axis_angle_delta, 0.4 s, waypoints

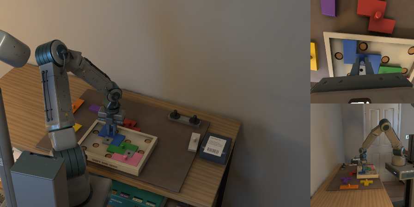R 477 -35 71, 0 0 -100, 2 -100 0, 15. Base. Camera -980 -472 1363, 79 14 -59, 21 -98 6

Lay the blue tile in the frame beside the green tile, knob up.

position: 0.1 0.0 0.0; gripper: 3.8
base: 0.0 0.0 0.0
